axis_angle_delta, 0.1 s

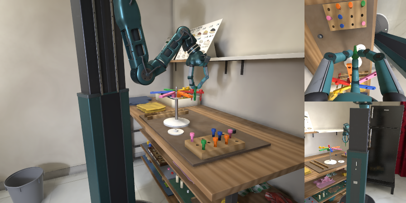R 237 274 288, -1 -4 -100, -88 -47 3, 15, tips 0 -16 152, 13 8 152, -14 8 152. Base. Camera 649 -476 401, -66 72 -21, 74 67 -3

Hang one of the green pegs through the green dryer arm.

position: -3.7 2.6 2.6; rotation: 0.16 0.07 0.99 6.6; gripper: 0.0; thumb: 0.0 1.0 -0.4; index: -1.3 -0.7 -0.7; middle: 1.3 -0.8 -0.7
base: 0.0 0.0 0.0
